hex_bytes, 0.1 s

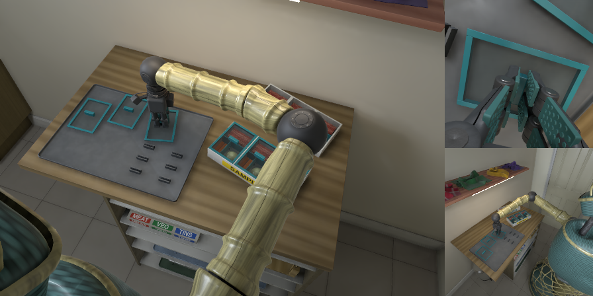R -166 924 762, -1 100 -1, 5 1 100, 10. Base. Camera 954, 4 82 58, 100 -5 0

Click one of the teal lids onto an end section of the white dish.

7EF7FA774800800800FFF800800800
